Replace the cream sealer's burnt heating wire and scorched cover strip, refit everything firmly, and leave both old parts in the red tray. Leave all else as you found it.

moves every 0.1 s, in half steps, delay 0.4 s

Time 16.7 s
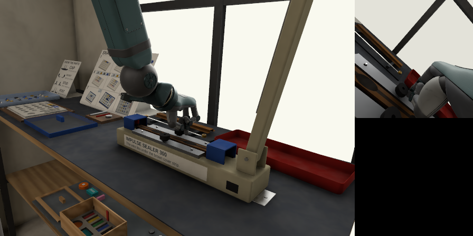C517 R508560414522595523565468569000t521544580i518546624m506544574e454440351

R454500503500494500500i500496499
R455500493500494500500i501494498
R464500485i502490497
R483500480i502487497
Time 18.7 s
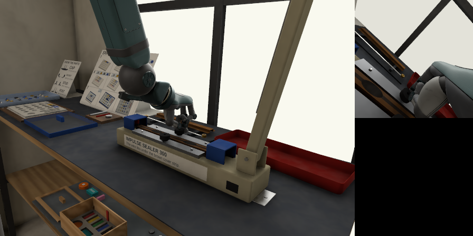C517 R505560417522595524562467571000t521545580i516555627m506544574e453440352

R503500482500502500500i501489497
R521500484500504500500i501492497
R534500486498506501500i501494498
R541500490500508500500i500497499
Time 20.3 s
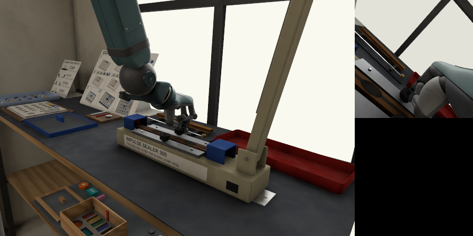C517 R505560417521595524563468571000t521544581i516555626m506544574e453440352

R504500481500502500500i502489497
R521500484500504500500i500498499
R530500488500506500500i500502501
R538500492500506500500
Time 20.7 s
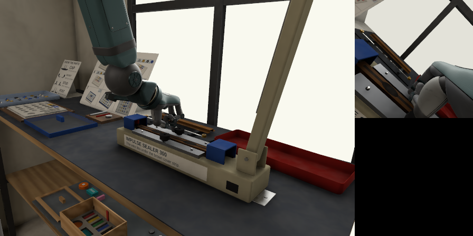C517 R497560416520595525560468573000t521544580i517551626m506544574e450439353

R544500498500506500500i498508503
R542500506500506500500i498510504
R535500513
R518500517i497513505
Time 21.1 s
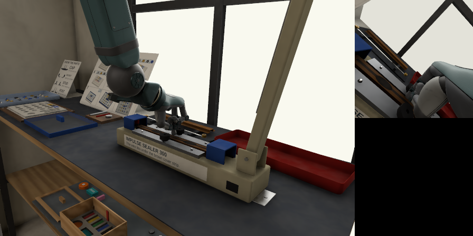C517 R501560413521595524563468571000t521544580i519540621m506544574e451438352

R497500514500498500500i498509503
R481498512500496500500i500501500
R470500512500494500500i500497499
R462500508500492500500i500498500
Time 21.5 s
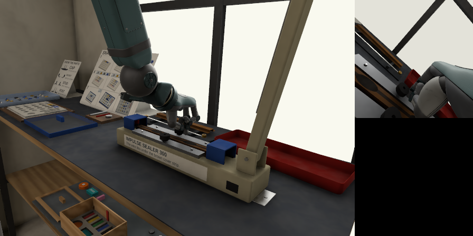C517 R508560414522595523565468569000t521544581i517547624m506544574e454440351

R454500503500492500500i501495499
R458502494
R467502486500496500500i502488497
R484500482500500500500i501486496
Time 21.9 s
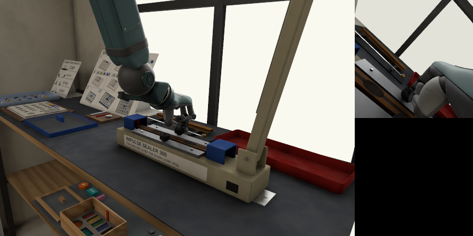C517 R504560417521595524563468571000t521544580i516557627m506544574e453440352

R503500482i501489497
R521500484500506500500i501493498
R534502486498506501500i501493498
R541500490500508500500i500499500
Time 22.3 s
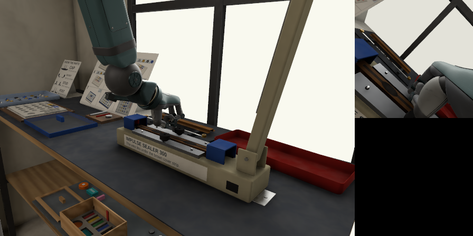C517 R497560416521595525560467573000t521544580i517553626m506544574e450439353

R543500496500508500500i499503501
R539500506i499505502
R534500512i498509504
R521500510500502500500i499507503
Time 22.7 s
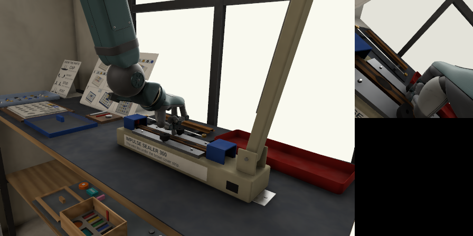C517 R500560413521595524562468572000t521543580i518541622m506544574e451438352

R507500503i499507502
Ri500503501
hold
R501500502
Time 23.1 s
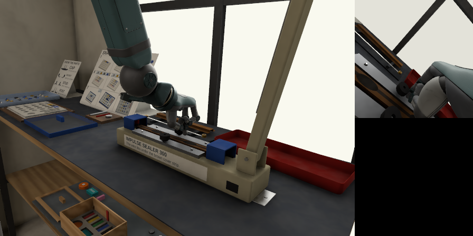C517 R508560414522595523565468569000t521543581i518544623m506544574e454440351

R497500507500498500500
R490500511
R480500513500496500500
R470500512500494500500i500498499
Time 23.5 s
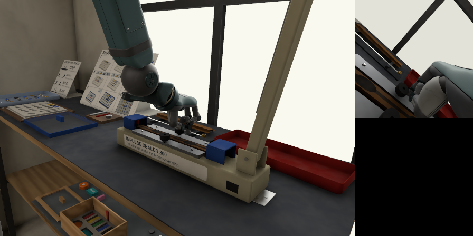C517 R508560414522595523565468569000t521544581i518548625m506544574e454440351

R460500509500492500500i500498499
R454500503500492500500i501492498
R456500495
R466500488500496500500i502483496
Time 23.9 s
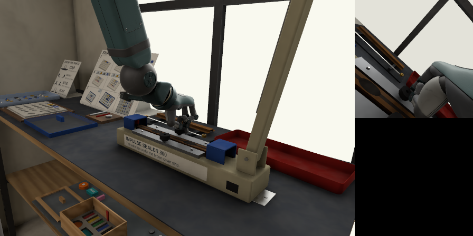C517 R506560416522595524563468570000t521544580i517552626m506544574e453440352

R484500482500500500500i502482495
R504500481i501491497
R522500486500506500500i500501500
R530500488500506500500
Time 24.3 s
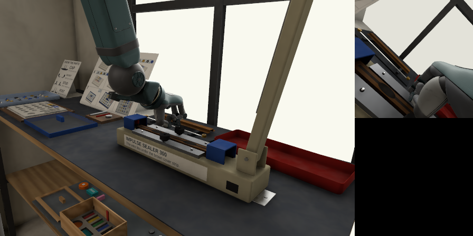C517 R498560417521595525560468573000t521544580i516557627m506544574e451439353

R538500492500506500500i500502501
R544498498500506500500
R544498505500506500500i499507503
R536500512i498510504
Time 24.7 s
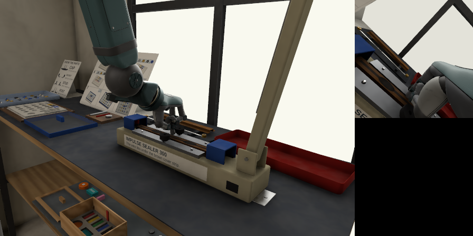C517 R499560414521595524562468572000t521543581i518542622m506544574e451438352

R518500517i498510504
R498500516500498500500i499505502
R480498513500496500500i499503501
R469500511500494500500i500501500
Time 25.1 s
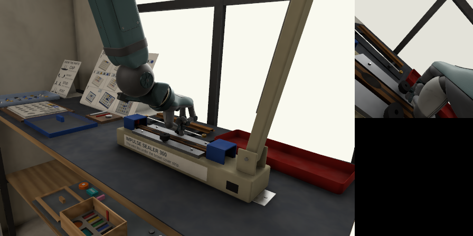C517 R507560413522595523565468569000t521543581i519541622m506544574e453439351

R460502509500494500500
R454502503500494500500i501493498
R459502495500494500500i502488497
R470502486
